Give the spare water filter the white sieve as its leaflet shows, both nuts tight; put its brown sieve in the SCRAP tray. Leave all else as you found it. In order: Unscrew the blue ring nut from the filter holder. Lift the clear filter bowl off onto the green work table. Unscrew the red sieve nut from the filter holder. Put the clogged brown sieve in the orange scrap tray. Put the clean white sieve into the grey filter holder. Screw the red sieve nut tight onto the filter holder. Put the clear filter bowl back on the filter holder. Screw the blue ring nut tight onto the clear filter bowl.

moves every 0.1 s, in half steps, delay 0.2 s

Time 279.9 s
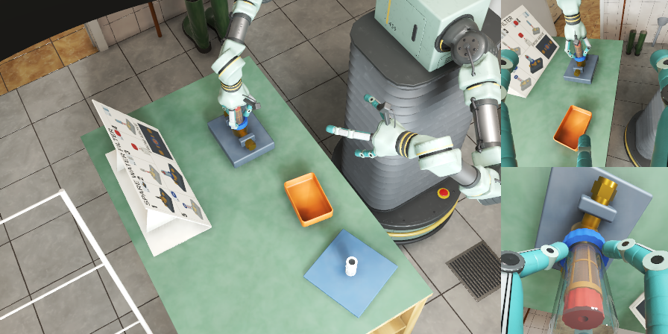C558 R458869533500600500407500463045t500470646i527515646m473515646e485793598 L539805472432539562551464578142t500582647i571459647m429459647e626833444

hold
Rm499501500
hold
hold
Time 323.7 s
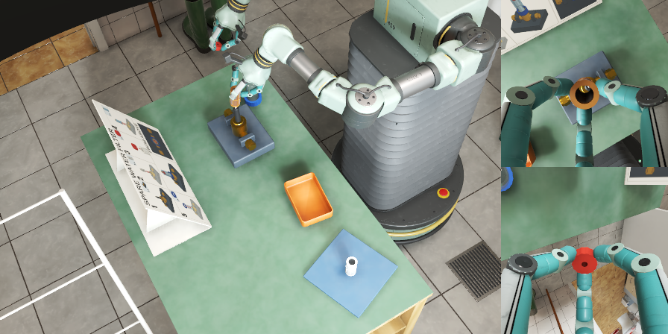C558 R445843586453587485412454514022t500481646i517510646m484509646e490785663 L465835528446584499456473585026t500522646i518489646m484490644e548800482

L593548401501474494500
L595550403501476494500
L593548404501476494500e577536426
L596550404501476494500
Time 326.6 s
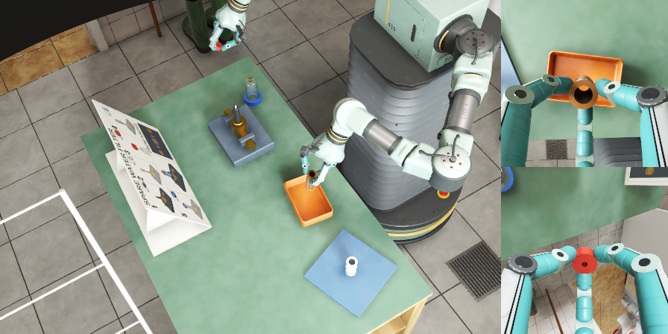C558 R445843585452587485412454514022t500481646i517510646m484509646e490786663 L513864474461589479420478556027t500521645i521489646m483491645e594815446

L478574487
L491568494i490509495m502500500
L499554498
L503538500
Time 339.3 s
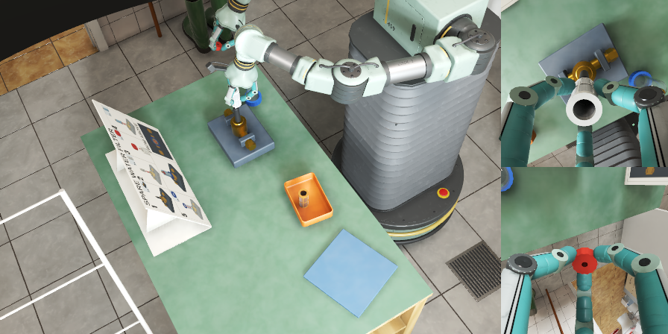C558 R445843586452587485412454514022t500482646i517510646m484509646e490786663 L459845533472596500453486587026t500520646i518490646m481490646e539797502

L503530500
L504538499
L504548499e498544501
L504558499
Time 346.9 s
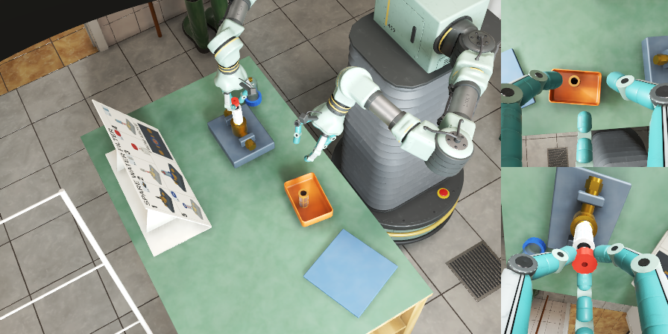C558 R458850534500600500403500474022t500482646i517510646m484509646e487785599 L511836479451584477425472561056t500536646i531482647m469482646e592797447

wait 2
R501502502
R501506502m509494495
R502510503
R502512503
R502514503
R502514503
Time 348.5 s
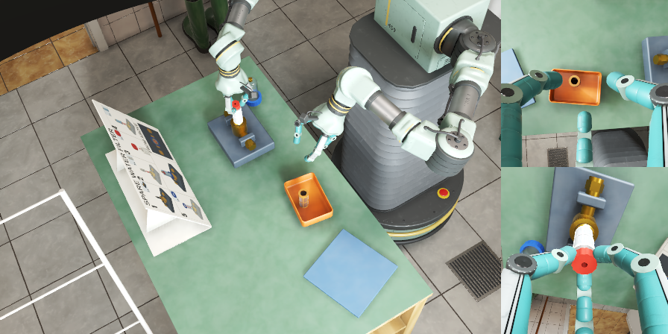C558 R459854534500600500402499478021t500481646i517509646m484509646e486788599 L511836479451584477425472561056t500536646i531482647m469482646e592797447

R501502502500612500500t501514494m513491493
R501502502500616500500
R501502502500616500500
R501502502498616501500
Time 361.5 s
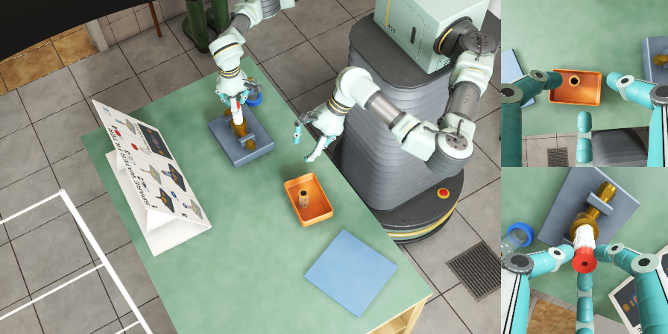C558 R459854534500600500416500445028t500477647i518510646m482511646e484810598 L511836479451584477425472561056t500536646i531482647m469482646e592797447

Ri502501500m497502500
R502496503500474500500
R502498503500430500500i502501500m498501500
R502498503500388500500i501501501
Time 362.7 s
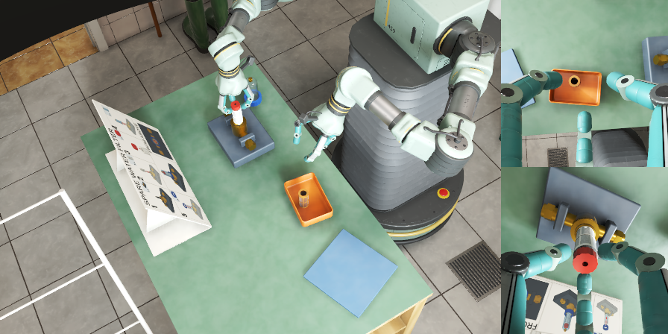C558 R458854533500600500555500416034t500475646i522513647m478512646e484802600 L511836479451584477425472561056t500536646i531482647m469482646e592797447

R502496503500354500500
R502498503500352500500
R502498503500352500500
R501498502500352500500
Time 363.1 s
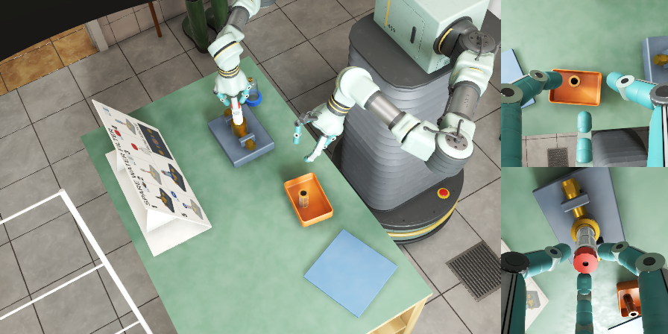C558 R458854534500600500599500485034t500475646i522513647m478512646e484799600 L511836479451584477425472561056t500536646i531482647m469482646e592797447

R503496500500352500500
R504498502500354500500
R502496503498354501500
R502498503498354501500e501496494
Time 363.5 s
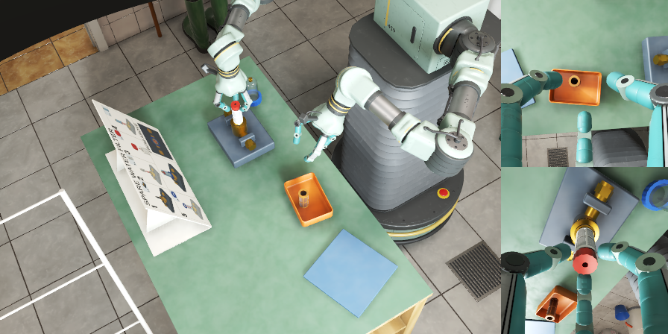C558 R458854533500600500576500565034t500475646i522513647m478512646e484795599 L511836479451584477425472561056t500536646i531482647m469482646e592797447

R501496504500352500500
R501496502500352500500
R501498502500352500500
R502498503500354500500
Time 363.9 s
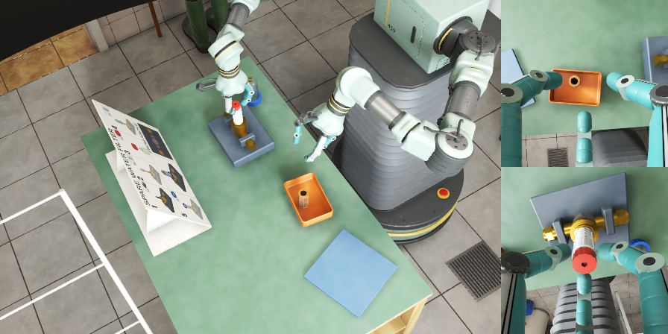C558 R458853533500600500502500600034t500475646i522513647m478512646e485793600 L511836479451584477425472561056t500536646i531482647m469482646e592797447

R502498503500354500500
R502496503500352500500
R502496503500352500500
R502498503500352500500
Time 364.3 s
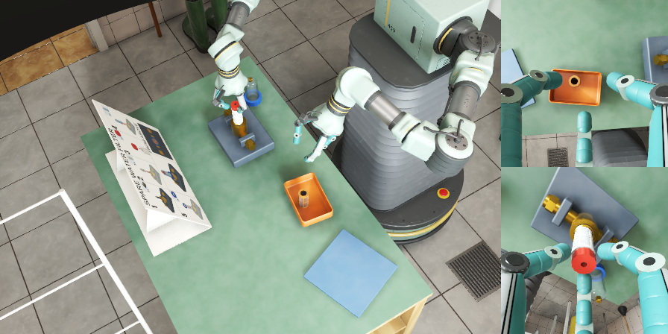C558 R458854533500600500427500568034t500475646i522513647m478512646e485791599 L511836479451584477425472561056t500536646i531482647m469482646e592797447

R502498503500354500500
R501498502500378500500
R501496502500424500500
hold
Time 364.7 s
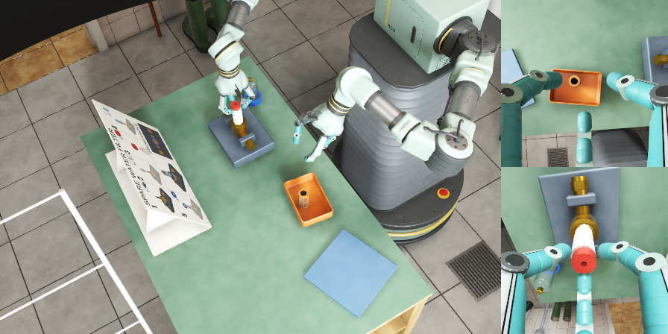C558 R458854533500600500400500492034t500475646i522513647m478512646e486789599 L511836479451584477425472561056t500536646i531482647m469482646e592797447

R502498503498490501500
R502498503
hold
hold
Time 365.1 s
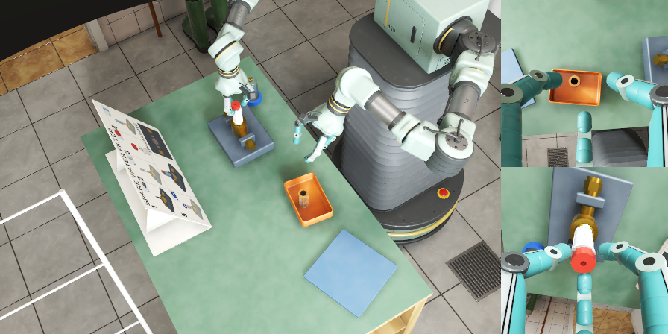C558 R458854533500600500403500477034t500475646i522513647m478512646e486789599 L511836479451584477425472561056t500536646i531482647m469482646e592797447

Rt500503501i496497500m503499501
Rt500510501i495497500m509495501
Rt500507500m506497500
Rt500506500i495497500m506497500
Rt500505498i495497498m505497497
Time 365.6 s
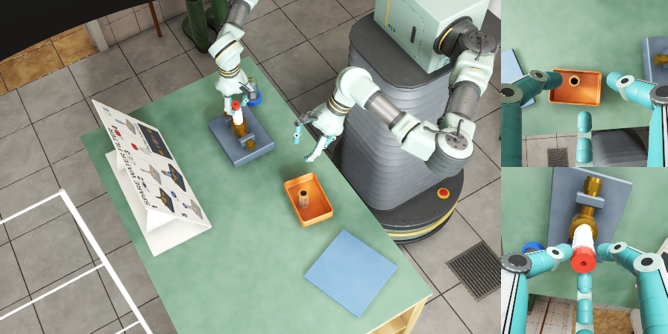C558 R459854533500600500403500477026t500480647i518511647m482510647e486789599 L511836479451584477425472561056t500536646i531482647m469482646e592797447

Rt500510495i489493494m512492493
Rt500515492i483490489m517489489
Rt500512494i487492492m514491492
R502496503500508500500i488493493m513492493
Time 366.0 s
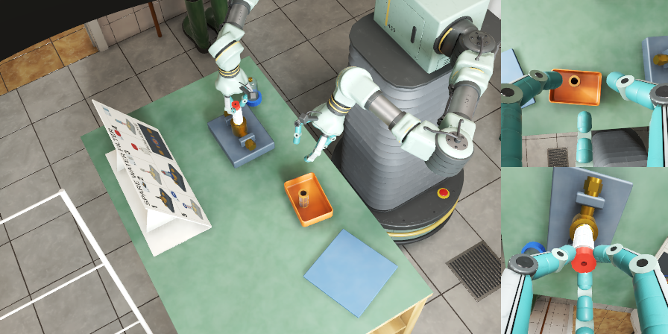C558 R458854533500600500403500477021t500481647i516509646m484509646e486789599 L511836479451584477425472561056t500536646i531482647m469482646e592797447

R502496503500544500500
R502496503500586500500
R501496502500618500500e500518493
R501496502500632500500
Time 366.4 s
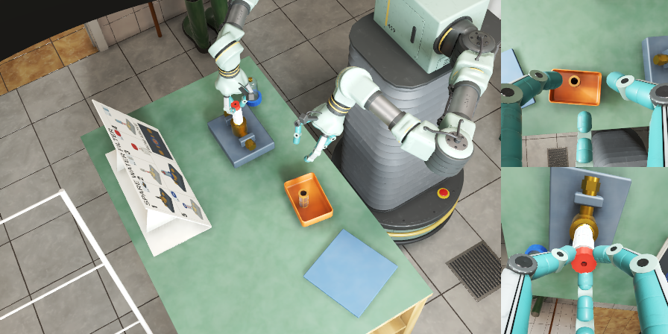C558 R459854533500600500400500497021t500481647i516509646m485510646e486789599 L511836479451584477425472561056t500536646i531482647m469482646e592797447

R501496502500636500500t500513494i486492493m514489492
R501496502498638501500t500515493i484491491m515488490
R501496502498638501500t500517492i483490490m517487489
R501496502498638501500
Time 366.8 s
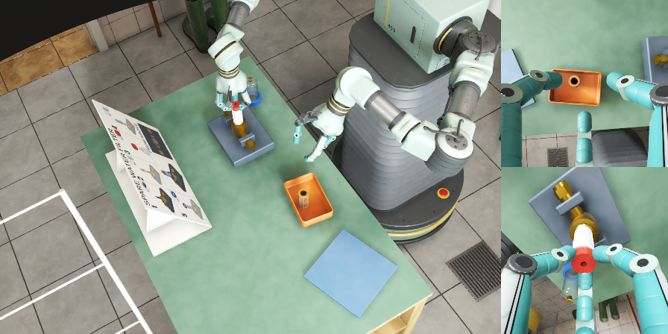C558 R458854534500600500426500567021t500481647i516509646m484510646e485792599 L511836479451584477425472561056t500536646i531482647m469482646e592797447

R501496502500638500500t500516492i483489490
R501496502500638500500
R501496502500638500500
R501496502498636501500
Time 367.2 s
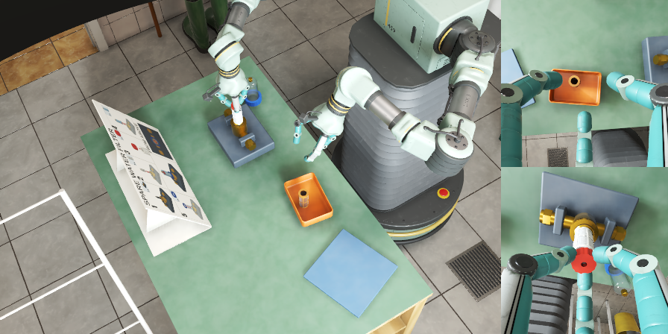C558 R459854534500600500496500600021t500482646i515510646m484510646e485793599 L511836479451584477425472561056t500536646i531482647m469482646e592797447

R501496502498636501500e498522497
R501496502498638501500
R501496502500638500500
R501496502500638500500
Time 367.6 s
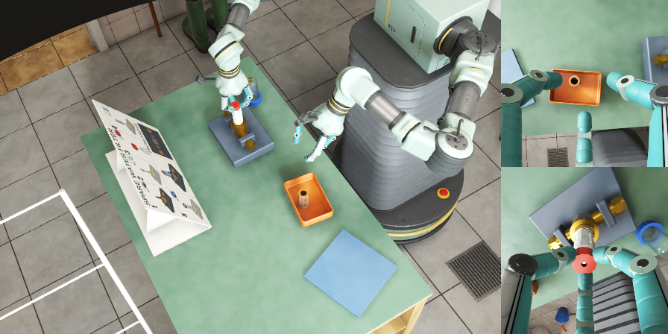C558 R459854534500600500568500573021t500482646i516510646m485510646e484796600 L511836479451584477425472561056t500536646i531482647m469482646e592797447

R501496502500638500500i483488490m517485489
R501496502500638500500
R501496502500638500500
R501498502500636500500
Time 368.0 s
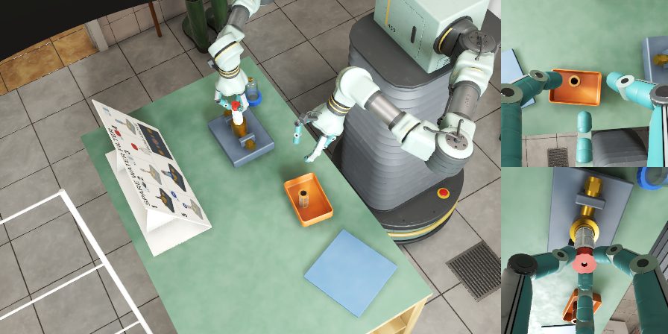C558 R459854534500600500600500502021t500482646i516509646m485510646e484798600 L511836479451584477425472561056t500536646i531482647m469482646e592797447

R500498503500636500500
R500498503498636501500e500526493
R500498503500638500500
R500498503500638500500
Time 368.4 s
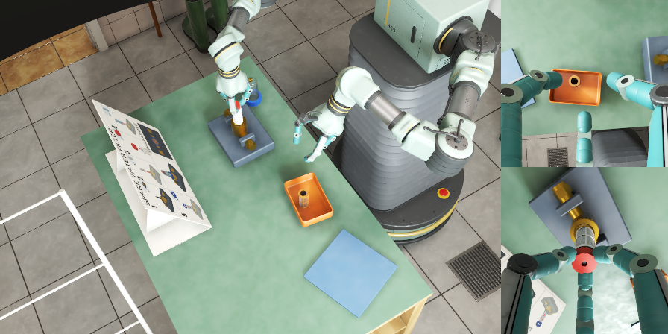C558 R459854533500600500565500424021t500482646i516509646m485510646e484801600 L511836479451584477425472561056t500536646i531482647m469482646e592797447

R500498503500638500500
R501498504500638500500m515485490
R502498503500638500500
R502498503500638500500
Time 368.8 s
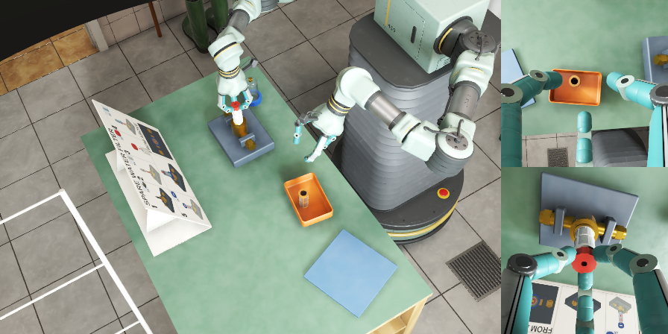C558 R459854533500600500502500400021t500481646i516509646m485510646e483805599 L511836479451584477425472560056t500536646i531482647m469482646e592797447

R502498503500638500500e504530485 Le496504501
R502498503500630500500
R502498503500594500500
hold
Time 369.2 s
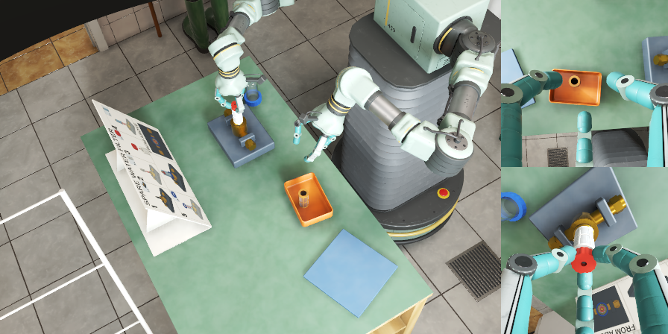C558 R458854533500600500430500428021t500481646i516509646m485509646e484809598 L511836479451584477425472560056t500536646i531482647m469482646e592797447

hold
hold
hold
Rt500512495i487491493m512489493
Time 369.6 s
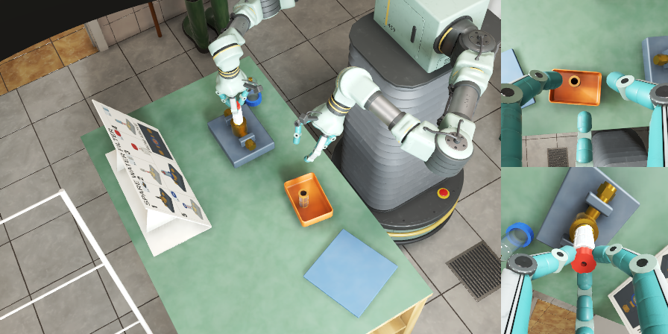C558 R458854533500600500416500445021t500481647i516509646m484509647e484810598 L511836479451584477425472561056t500536646i531482647m469482646e592797447

Rt500504498i495497498m504496498
Rt500499500i501500500m499500500
Rt500498500i502501500m498501500
Rt500497500i503502500m497501500
Rt500496500i503502500m497502500
Rt500496500i504502500m495502500
hold
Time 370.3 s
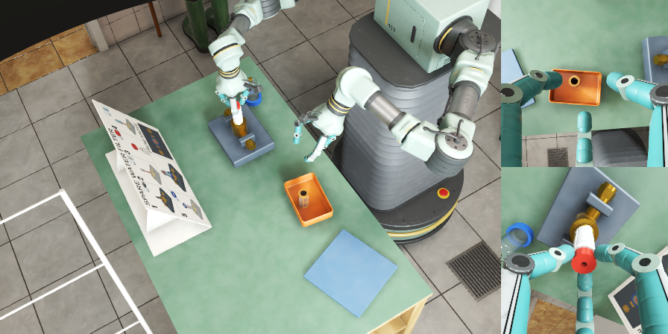C558 R459854533500600500416500445028t500477647i519511646m481511647e484810598 L511836479451584477425472561056t500536646i531482647m469482646e592797447

Rm498501500
hold
R502496503500492500500
R502496503500454500500
R502496503500408500500
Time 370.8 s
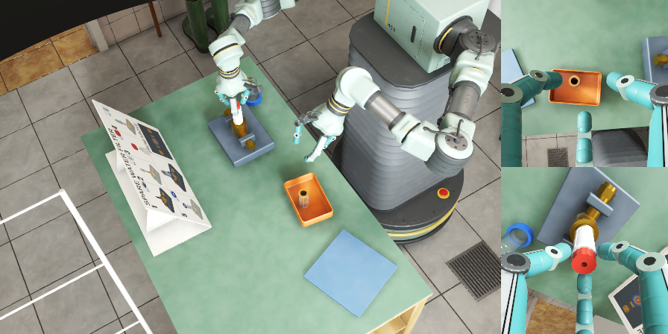C558 R459854533500600500416500445035t500475647i522512646m478513647e484810598 L511836479451584477425472561056t500536646i531482647m469482646e592797447

R501496502500372500500
R500498503500358500500
R500498503500354500500e502486496
R501498504500354500500
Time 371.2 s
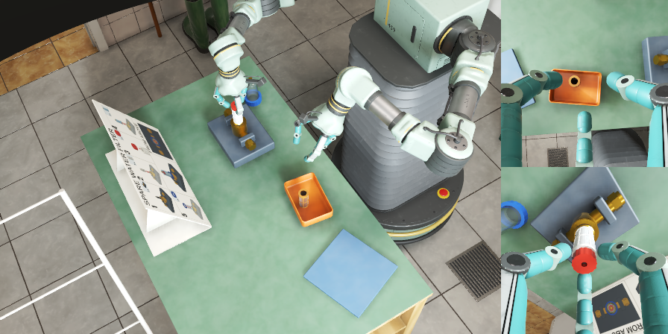C558 R459854533500600500454500411035t500475647i522512646m478513647e484807598 L511836479451584477425472561056t500536646i531482647m469482646e592797447

R502498503500354500500
R502496503500354500500
R502496503500352500500
R502496503500352500500
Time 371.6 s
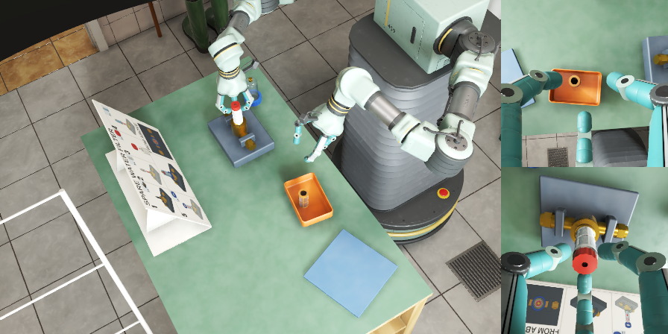C558 R458854533500600500545500411035t500475647i522512646m478513647e484804599 L511836479451584477425472561056t500536646i531482647m469482646e592798447

R502496503500352500500
R501498502500354500500
R501498502500354500500
R501498502500354500500
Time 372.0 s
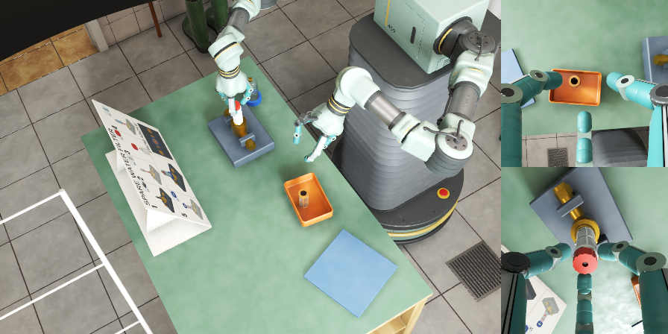C558 R458854534500600500597500475035t500475647i522512646m478513647e484800600 L511836479451584477425472561056t500536646i531482647m469482646e592798447

R504496502500352500500
R502496503500352500500
R502496503500352500500
R502496503500354500500
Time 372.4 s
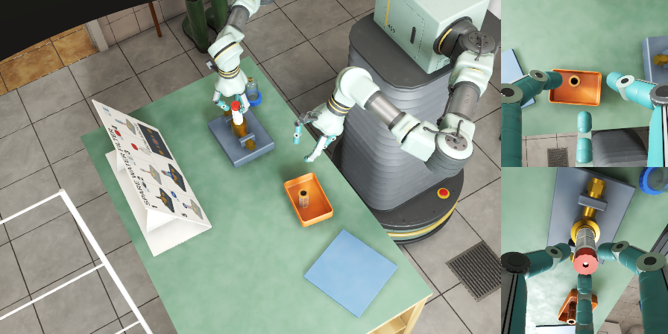C558 R458854533500600500588500547035t500475647i522512646m478513647e484796600 L511836479451584477425472561056t500536646i531482647m469482646e592798447

R502498503500354500500
R502498503500352500500
R501498502500352500500
R501498502500352500500
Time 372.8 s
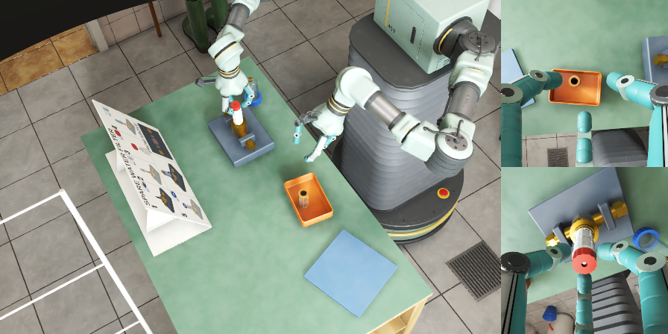C558 R459854533500600500523500597035t500475647i522512646m478513647e485793600 L511836479451584477425472561056t500536646i531482647m469482646e592798447

R502498503500354500500e502496493
R502496503500354500500
R502496503500352500500
R501498504500352500500
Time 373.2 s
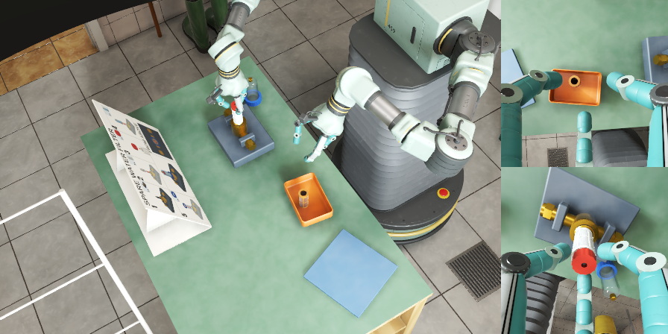C558 R459854533500600500434500575035t500475647i522512646m478513647e485791599 L511836479451584477425472561056t500536646i531482647m469482646e592798447

R502498503500352500500
R501498502500360500500
R501496502500400500500
R501496502500446500500
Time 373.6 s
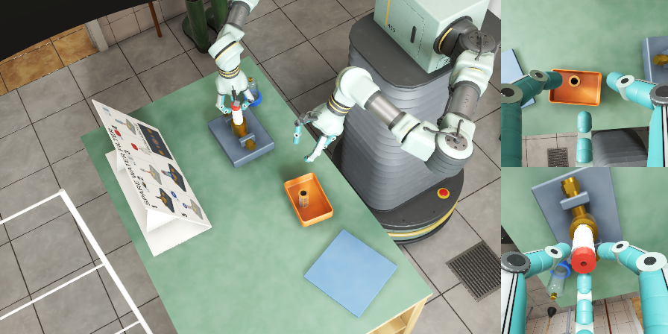C558 R459854533500600500400500501035t500475647i522512646m478513647e485790599 L511836479451584477425472561056t500536646i531482647m469482646e592798447

hold
R502498503
hold
hold
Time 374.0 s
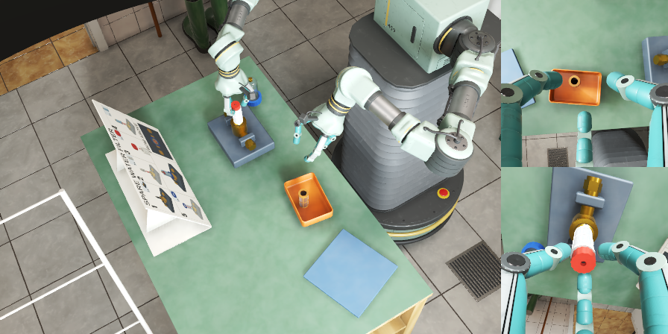C558 R458854533500600500403500477035t500475647i522512646m478513647e486789599 L511836479451584477425472561056t500536646i531482647m469482646e592798447

Rt500506500i493496500m505497500
Ri491495500
Rt500506500i496498500m505497500
Rt500500499i496498500m505497500
Rt500505498i495497498m505497498
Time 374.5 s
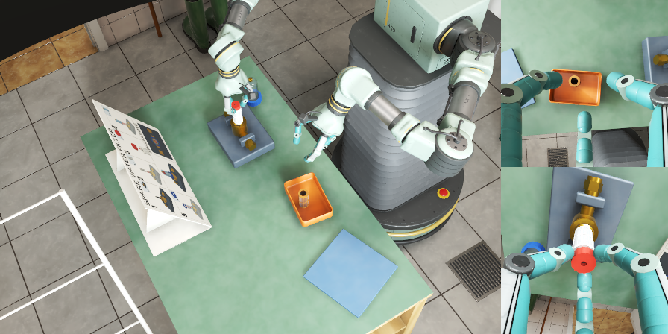C558 R459854533500600500403500477025t500479647i517510647m482510647e486789599 L511836479451584477425472561056t500536646i531482647m469482646e592798447

Rt500510496i488493494m511494494
Rt500513495i485492492m513493492
hold
R501496502500524500500
R501496502500566500500i486492492
R501496502500604500500
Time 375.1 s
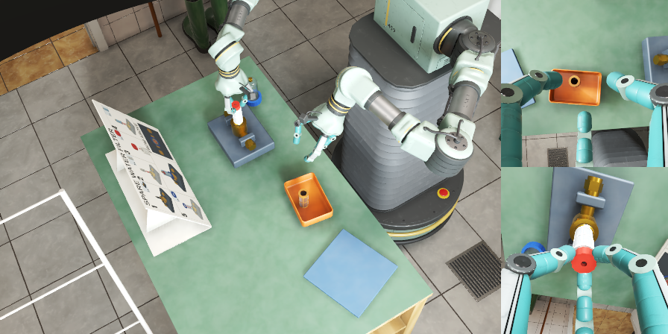C558 R458854534500600500402500480022t500480647i516509647m484509646e486789599 L511836479451584477425472561056t500536646i531482647m469482646e592798447

R502496503498628501500t500512495i486491492m513493493e496516495
R502496503498634501500t500513494i484490491m515492492
R502498503498638501500t500515493i483489489m517491490
R501498502500628500500i482489489m518490490
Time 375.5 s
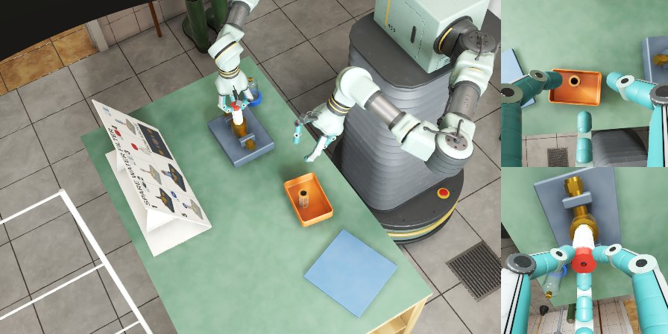C558 R459854534500600500410500543022t500480647i516509646m484509646e485791600 L511836479451584477425472561056t500536646i531482647m469482646e592798447

R501496502500610500500t500515493
R501496502500592500500
R501496502498582501500
R501496502498580501500
